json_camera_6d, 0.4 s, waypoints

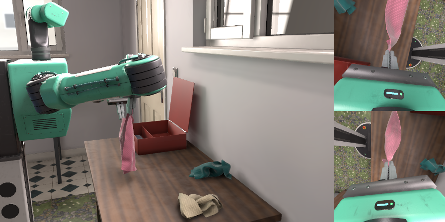R -153 -2 1269, -13 90 42, 82 -14 56, 2. L -224 29 1475, 19 95 -24, -93 10 -36, 2. Base. Camera 618, -2 -97 -23
{"right": {"position": [-0.153, -0.002, 1.269], "rotation": [-0.559, -0.416, 0.717, 0.819, -0.138, 0.557], "gripper": 0.002}, "left": {"position": [-0.224, 0.029, 1.475], "rotation": [0.318, -0.294, -0.901, -0.928, 0.097, -0.359], "gripper": 0.002}, "base": [0.000, 0.000, 0.000]}

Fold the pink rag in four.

{"right": {"position": [-0.156, 0.034, 1.265], "rotation": [-0.372, -0.415, 0.831, 0.926, -0.100, 0.364], "gripper": 0.000}, "left": {"position": [-0.232, -0.002, 1.478], "rotation": [0.329, -0.051, -0.943, -0.939, 0.090, -0.332], "gripper": 0.000}, "base": [0.000, 0.000, 0.000]}
